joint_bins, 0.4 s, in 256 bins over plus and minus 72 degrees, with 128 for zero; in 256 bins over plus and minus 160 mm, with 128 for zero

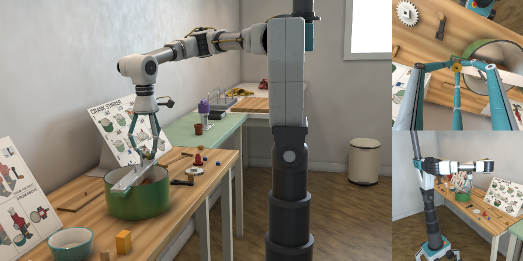R joints 89 41 -99 104 -94 81 168, 461 -107 136, 0 0 -100, 26 97 0, 22, tips 0 -19 199, 13 7 200, -17 9 199. Torso joints 461. Base. Camera -14 1135 542, 24 -94 -24, -97 -23 -4

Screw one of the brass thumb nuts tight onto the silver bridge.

128 128 128 128 128 128 59 42 128 123 129 133 131 129 123 132 129 128 128 128 128
